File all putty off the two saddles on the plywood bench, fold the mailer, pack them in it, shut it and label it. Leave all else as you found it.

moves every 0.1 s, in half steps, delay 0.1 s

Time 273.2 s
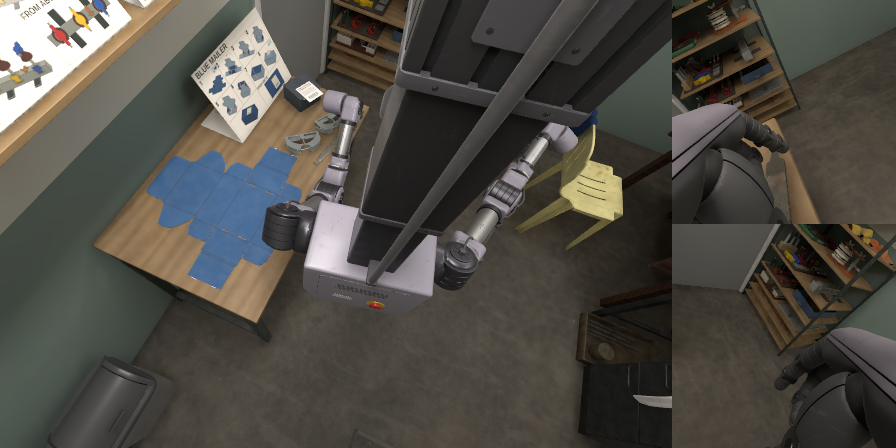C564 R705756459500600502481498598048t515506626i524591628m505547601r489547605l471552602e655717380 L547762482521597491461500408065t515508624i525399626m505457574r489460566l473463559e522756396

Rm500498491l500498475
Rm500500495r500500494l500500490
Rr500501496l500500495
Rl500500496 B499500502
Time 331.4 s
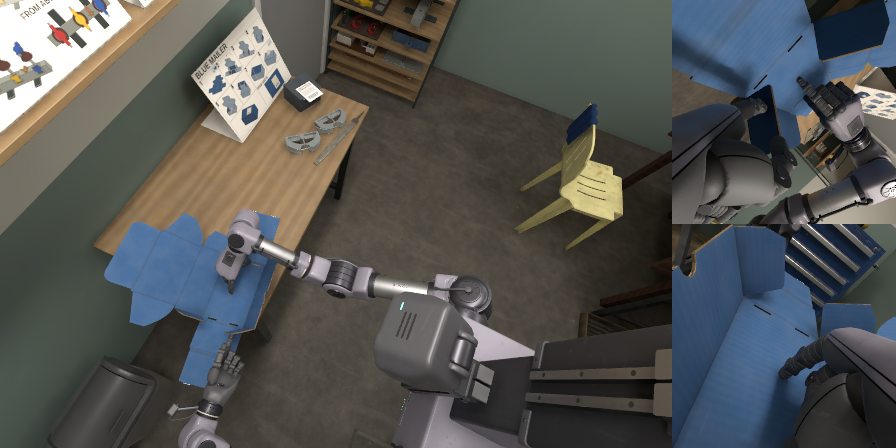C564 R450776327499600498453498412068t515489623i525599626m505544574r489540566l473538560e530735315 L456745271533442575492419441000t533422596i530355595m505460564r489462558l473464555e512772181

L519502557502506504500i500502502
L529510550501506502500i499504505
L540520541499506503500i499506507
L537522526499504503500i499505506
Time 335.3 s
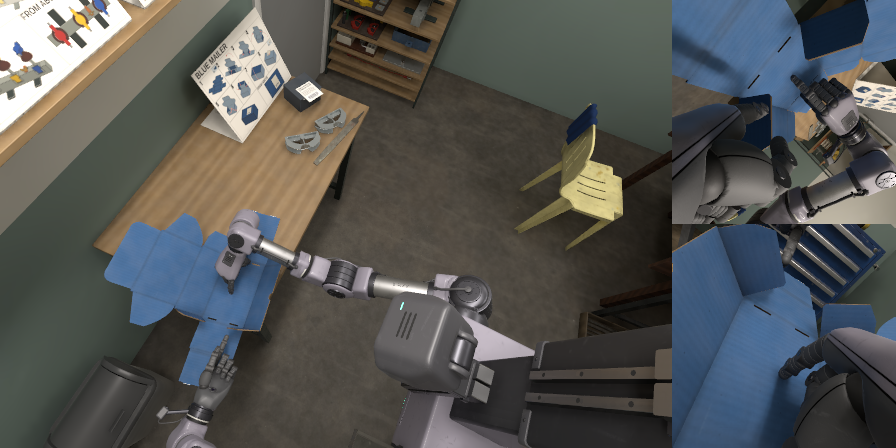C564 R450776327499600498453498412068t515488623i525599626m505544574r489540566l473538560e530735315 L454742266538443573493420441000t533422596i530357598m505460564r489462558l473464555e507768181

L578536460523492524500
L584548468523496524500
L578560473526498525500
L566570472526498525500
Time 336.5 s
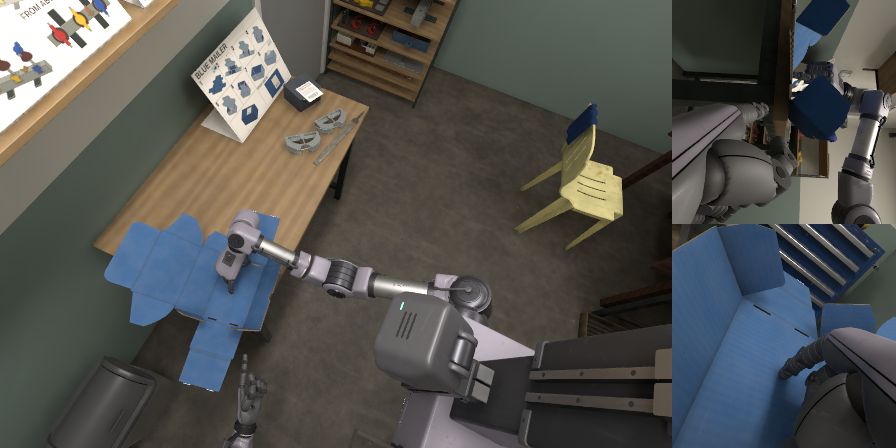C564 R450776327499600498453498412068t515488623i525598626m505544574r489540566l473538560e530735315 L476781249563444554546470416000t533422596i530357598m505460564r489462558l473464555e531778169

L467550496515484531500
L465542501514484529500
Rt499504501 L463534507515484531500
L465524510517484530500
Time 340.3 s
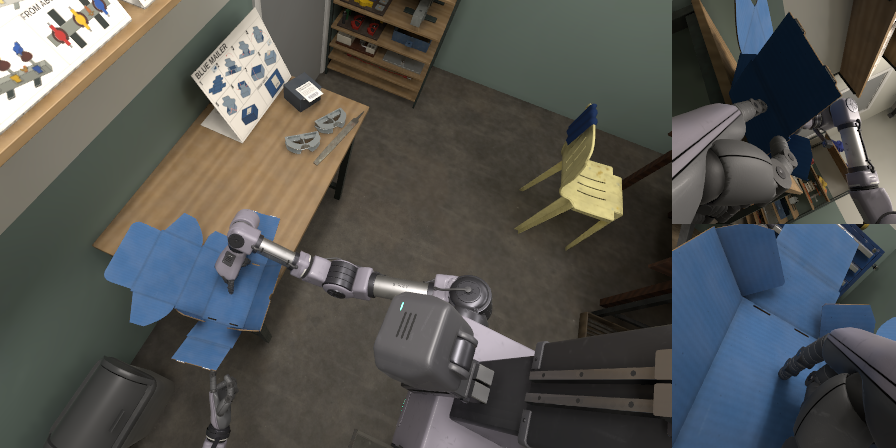C564 R450776326499600498453497412068t515488623i525598626m505544574r489540566l473538560e530735316 L463769250573473563566501425000t533422596i530356596m505460564r489462558l473464555e519773169

hold
hold
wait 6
R506474499
R506430499
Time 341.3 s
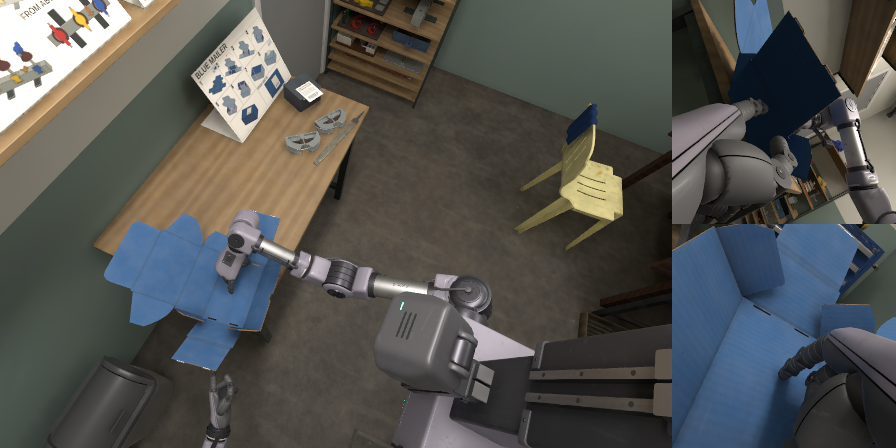C564 R450776326499600498453498412066t515489623i525596627m505544574r489540566l473538560e530735315 L463769250573473563566501425000t533422596i530357597m505460564r489462558l473464555e519773170

R500400500t500499500i500504499
R498404501t500497500i501512498
R500440500t501497500i501512498
R502482499t501498500i501507498
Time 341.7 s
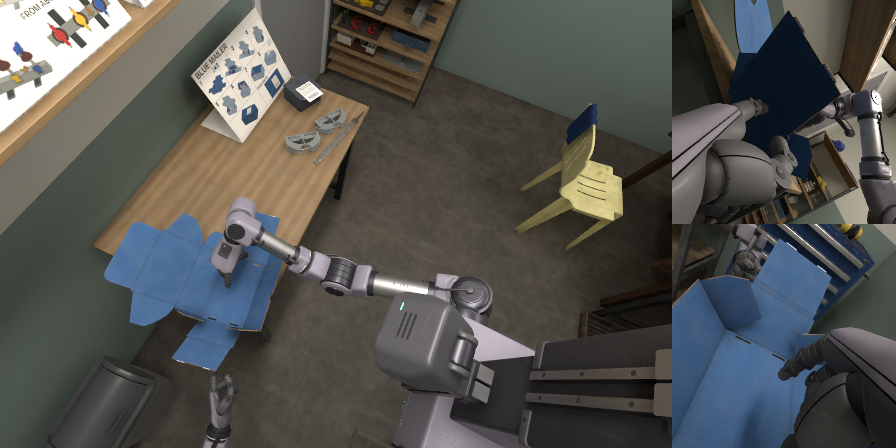C564 R450756327499600498453498412068t514489623i525600626m505544574r489540566l473538560e529730316 L463769250573473563566501425000t533422596i530357597m505460564r489462558l473464555e519773170

Ri500503499
hold
hold
hold
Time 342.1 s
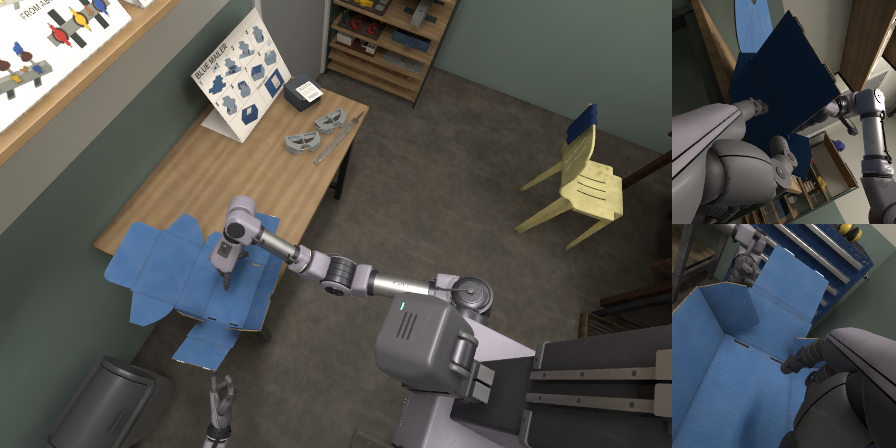C564 R451756326499600498453498412072t515488623i526605625m505544574r489540566l473538560e528729316 L463769250573473563566501425000t533422596i530357597m505460564r489462558l473464555e519773170

R500502500
R498502501
hold
hold
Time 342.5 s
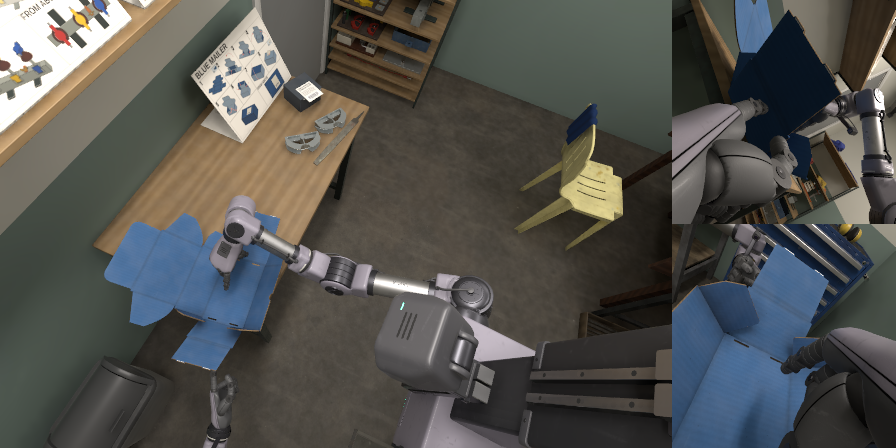C564 R450756326499600498453498412072t515488623i526605625m505544574r489540566l473538560e528729316 L463769250573473563566501425000t533422596i530357597m505460564r489462558l473464555e519773170

hold
hold
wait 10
L529490486
L558480472
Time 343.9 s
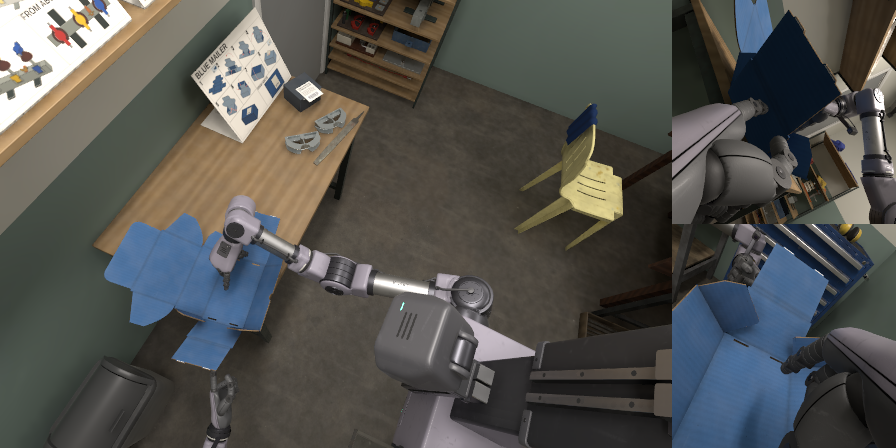C564 R450756327499600498453498412072t515488623i526605625m505544574r489540566l473538560e528729316 L464769250573473563566501425000t533422596i530357597m505460564r489462558l473464555e519773170

L571480463
L569480464
L567478468
L562478472
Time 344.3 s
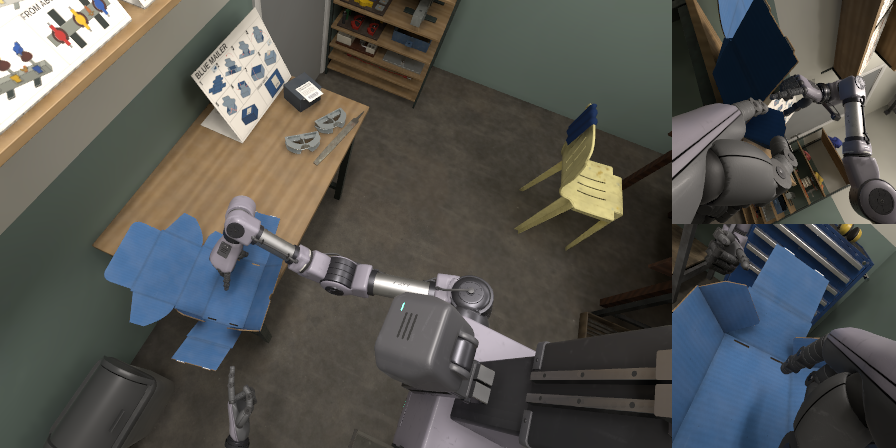C564 R451756326500600498453498412072t515488623i526605625m505544574r489540566l473538560e528729316 L479764242573474563566501425000t533422596i530357597m505460564r489462558l473464555e529770154

L538488482
L513496494
hold
L498500501
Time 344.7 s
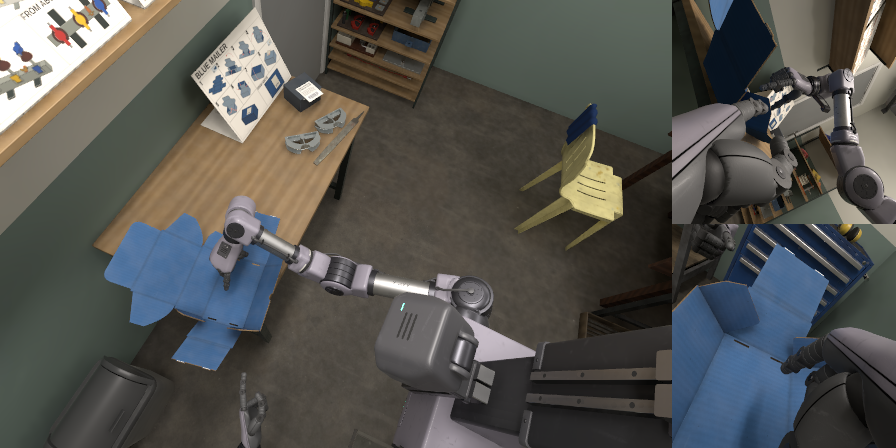C564 R450756326499600498453498412072t515488623i526605625m505544574r489540566l473538560e528729316 L486762239573473563566501425000t533422596i530357597m505460564r489462558l473464555e533765144

hold
hold
B497496493
B490486479
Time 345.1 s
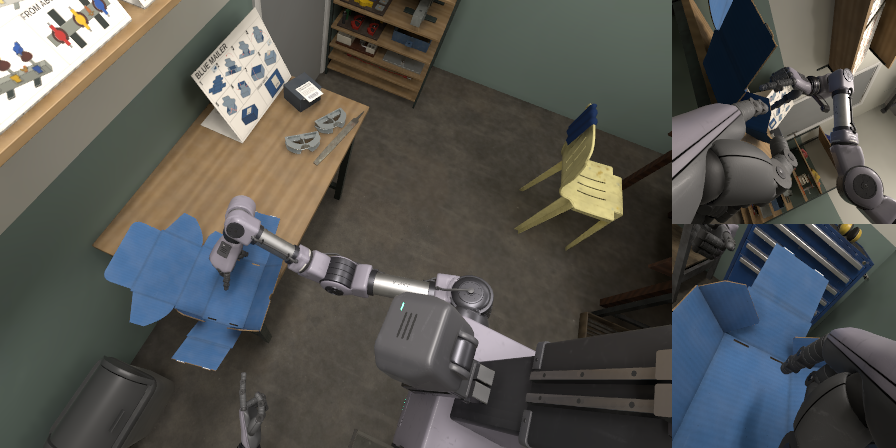C564 R451756327499600498453498412072t515488623i526605625m505544574r489540566l473538560e528729316 L486762239573473563566501424000t533422596i530357597m505460564r489462558l473464555e533765144

B481475462
B473466449
B467460439
R504502500 B465458434
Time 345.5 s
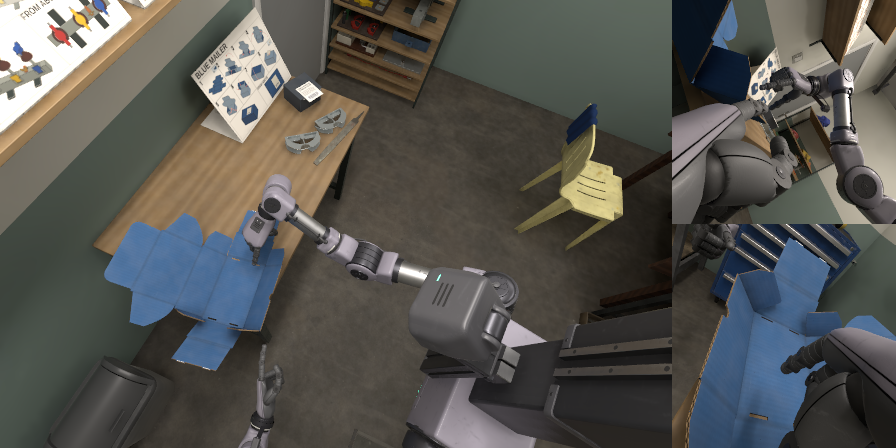C564 R476756350499600498442498419072t515488623i526605625m505544574r489540566l473538560e547729328 L500762259580473553555501417000t533422596i530357597m505460564r489462558l473464555e534765156

B465458434
B468461440
B473468450
B482478465
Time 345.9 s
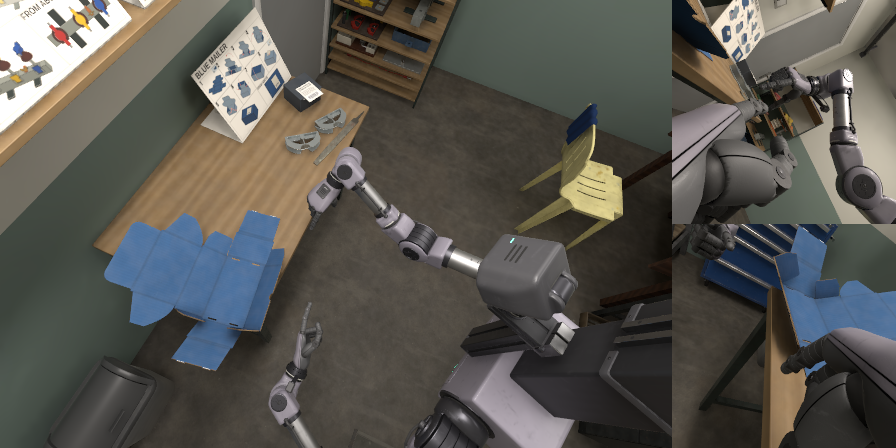C564 R522756379499600499427498431072t515488623i526605625m505544574r489540566l473538560e588729343 L528762285589473537538501408000t533422596i530357597m505460564r489462558l473464555e541766178

B490488480
hold
hold
hold
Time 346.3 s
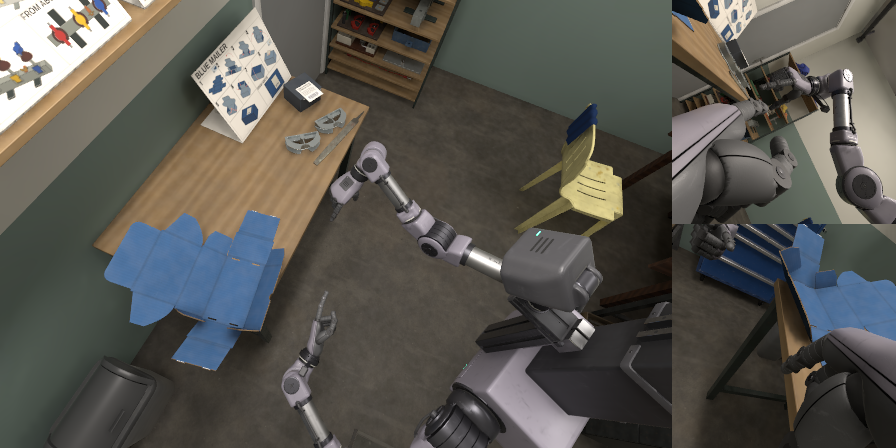C564 R534756385499600498424498435072t515488623i526605625m505544574r489540566l473538560e603729347 L535762290591473532534501406000t533422596i530357597m505460564r489462558l473464555e544765185

hold
hold
hold
hold
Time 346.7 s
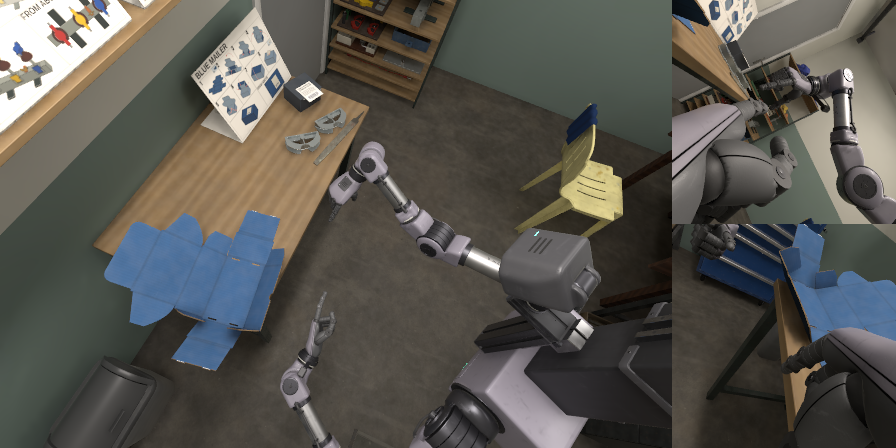C564 R533756384499600499424498435072t515488623i526605625m505544574r489540566l473538560e602729347 L535762290591473532534501406000t533422596i530357597m505460564r489462558l473464555e544765184

hold
hold
hold
hold
hold
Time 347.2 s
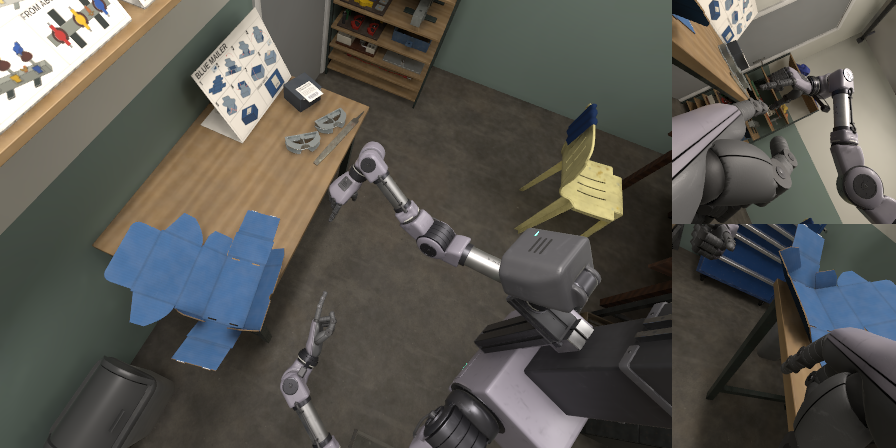C564 R533756384499600499424498435072t515488623i526605625m505544574r489540566l473538560e602729347 L535762290591473532534501406000t533422596i530357597m505460564r489462558l473464555e544765184

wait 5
Lt500501500i500501501
Lt499512513i499508509m500502509r500501503
Lt495539528i498520519m500494535r501504520l501503510
Lt490567529i497528522m500469555r499481554l500497536
Lt486567516i497527517m500435549r496445559l494467552
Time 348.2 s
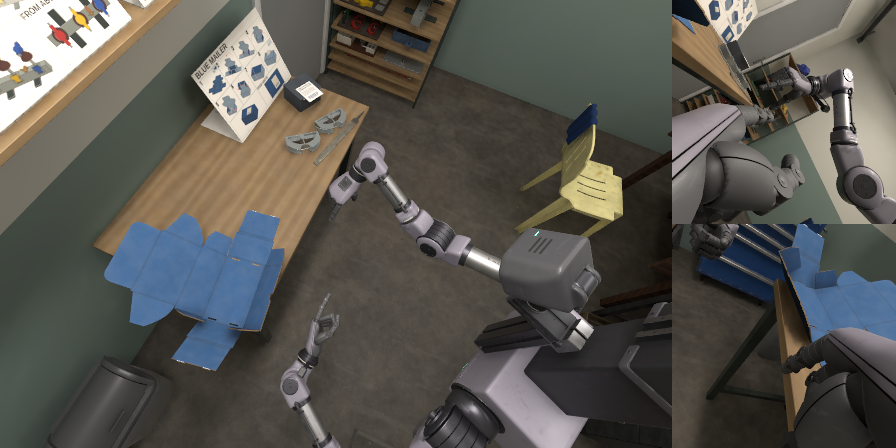C564 R533756384499600499424498435072t515488623i526605625m505544574r489540566l473538560e602729347 L535762290591473532534501406015t531445617i529370610m505460588r489467572l474467561e544765184

Lt486554500i498519510m500441525r494430538l486432535
Lt491530495m500464505l488442513
Lm500488499
Lm500496500r499493499l498492497
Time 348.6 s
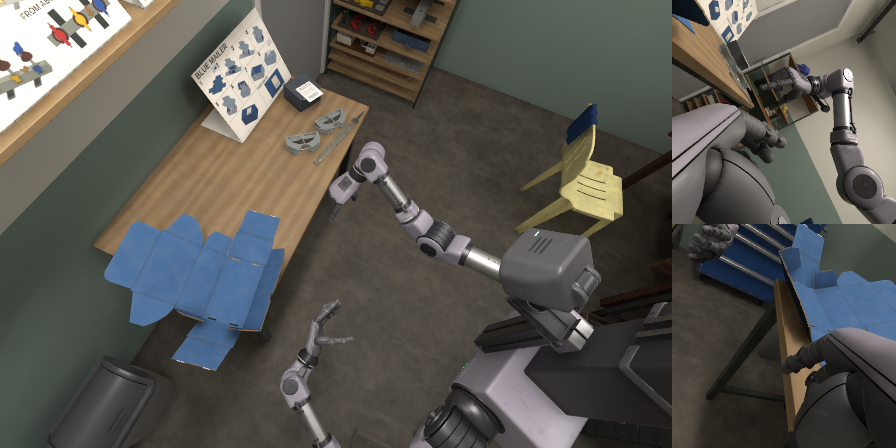C564 R533756384499600499424498435072t515488623i526605625m505544574r489540566l473538560e602729347 L535762290591473532534501406096t516509624i526393624m505396626r484398622l462404606e544765184

Ll499495497
hold
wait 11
L499502504499498501500t500498501i500501500l500499500
L494510527495492512500t500491502i500504501m500504500r500504500l501504502
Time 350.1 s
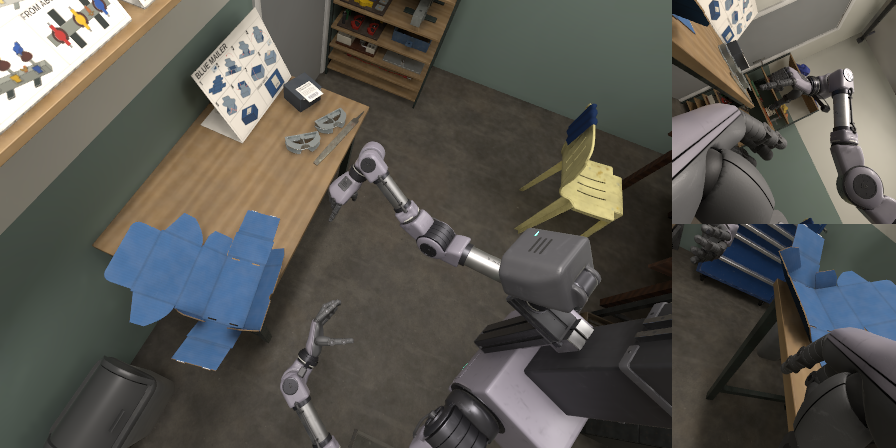C564 R533756384499600499424498435072t515488623i526605625m505544574r489540566l473538560e602729347 L535762290591473532534501406096t515512623i526394624m505394626r484394622l461401605e544765184

L487516553490484523500t500488502i499507501m500507500r501507500l502507503
L481510562488478527500t500486501i499509501m500510500r501510500l502509504
L475504556488476527500t500490500i499510500m500510500r501510500l502508503
L469498545488474527500t500491500i499510500m500511500r501510500l502508502
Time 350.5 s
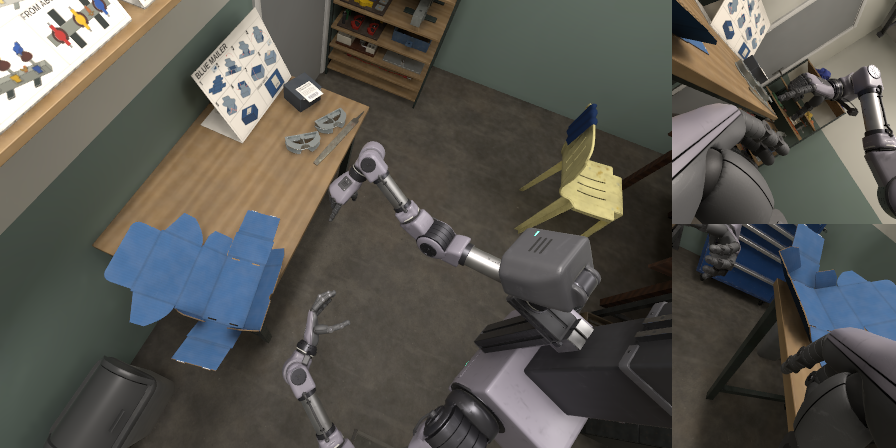C564 R533756385499600499424498435072t515488623i526605625m505544574r489540566l473538560e602729347 L531765302589491545545501411080t515498625i525404626m505403625r485403622l463409608e545769189

L468492538490474529500t500491500i499510500m500511500r501510500l501507501
L465486533491474530500t500496500i499510500m500511500r501511500
L461480527493474529500t500497500i500504500m500505500r500505500l501503499
L461476519494474527500i500504500m500505500r500504500l501503500
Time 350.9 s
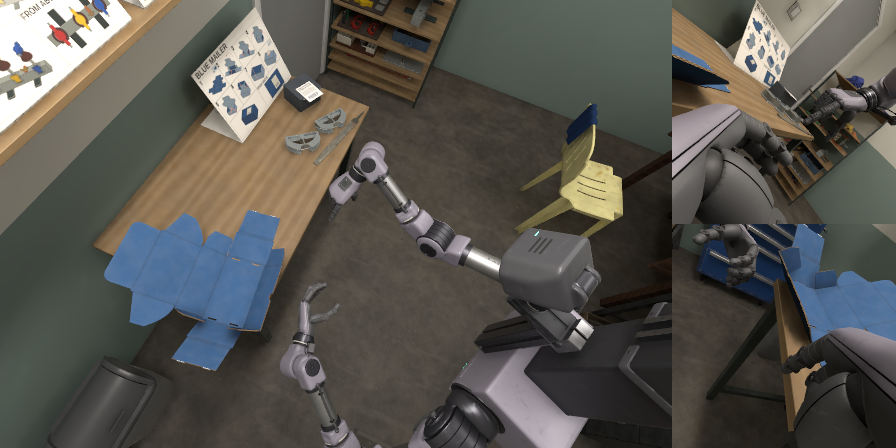C564 R533756384499600499424498435072t515488623i526605625m505544574r489540566l473538560e602729347 L523764310578514561561506421058t515490625i524417626m505416626r486416622l464417610e546771194

L462474511494476527500i500504500m500504500r500504500
L462472506494474530500t500498500l500501500
L462472500495474528500t500497500
L463476496494474527500t500500499
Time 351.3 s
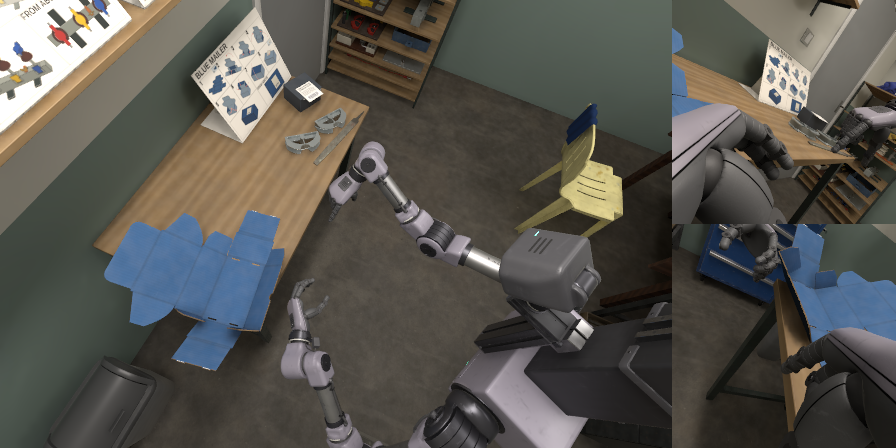C564 R533756384499600498424498435072t515488623i526605625m505544574r489540566l473538560e602729347 L514759313560532573572518433052t515488625i523420626m505420626r486420622l465420610e547773196

L462480494494474527500t500493499i500504499m500502499
L461482492493474526500t499499500i500500499m500500499
L461484489493474526500i500499500
L461490486493474526500t500502500m500499500
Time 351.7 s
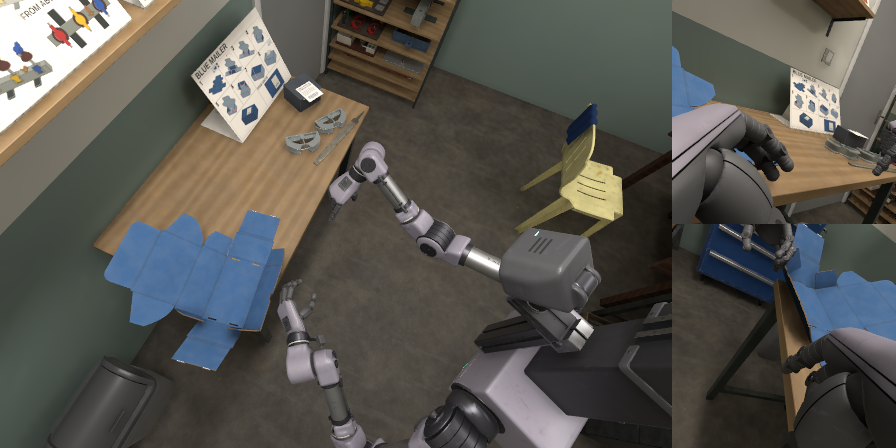C564 R533756384499600498424498435072t515488623i526605625m505544574r489540566l473538560e602729347 L504754311537546581579530446047t515484624i523422625m505421625r486421622l465420609e549774198

L461492483490472526500
L462496482488470525500
L462498482490472523500
L464502480488472522500
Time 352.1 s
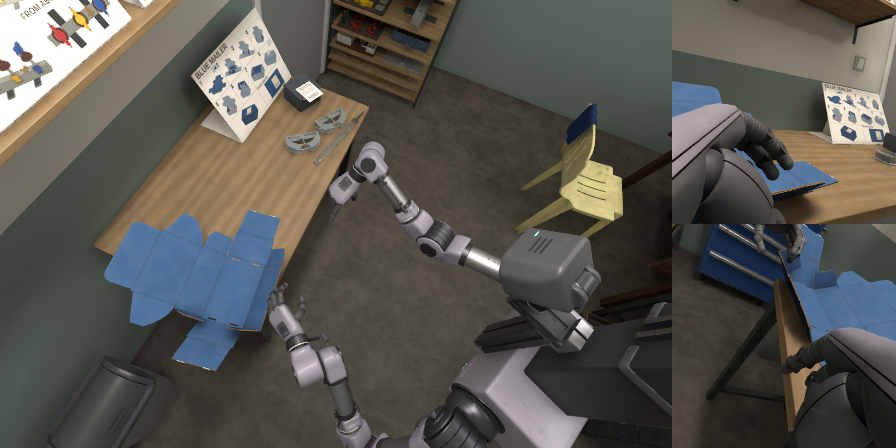C564 R533756384499600498424498435072t515488623i526605625m505544574r489540566l473538560e602729347 L495753308511557582582542461050t515486624i523421625m505421625r486421622l465420609e553777202

L462504479487470523500
L467508477485470522500
L469510477482470519500
L474512476481470518500
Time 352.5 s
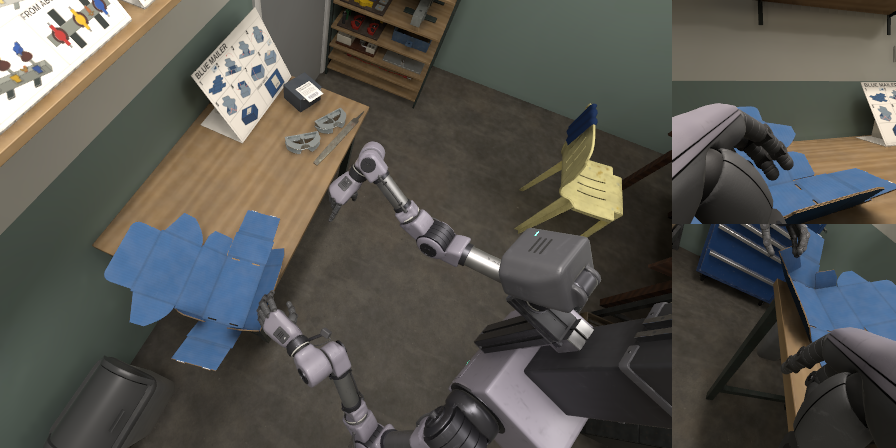C564 R533756384499600499424498435072t515488623i526605625m505544574r489540566l473538560e602729347 L486754302483564575581552474050t515486624i523421625m505421625r486421622l465420609e559781208

L476512478482472516500
L485510486489482509500
hold
L499502499499500501500
